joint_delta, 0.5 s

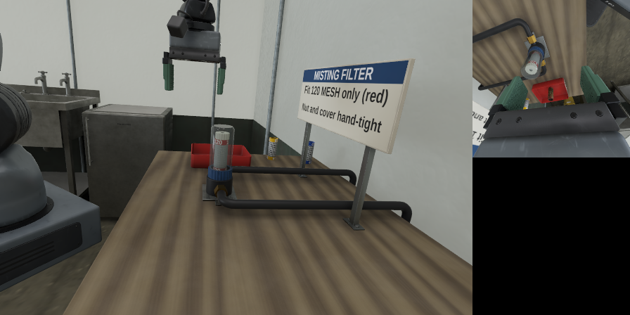R joints 34 -4 110 0 74 114, 348 -191 251, 0 0 -100, -53 85 0, 94. Torso joints 467. Base. Camera -89 -548 264, 84 47 -28, 51 -86 8

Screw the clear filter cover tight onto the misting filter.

done
